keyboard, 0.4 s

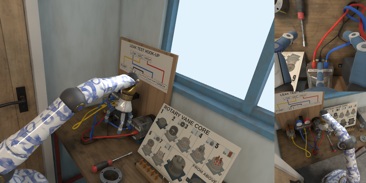R -41 586 855, -19 97 -15, -16 12 98, 117, tips 0 -66 147, 57 33 147, -58 33 146. Base. Camera 1536, 4 41 91, 99 -10 0

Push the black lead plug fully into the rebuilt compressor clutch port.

> d5 f49 w3
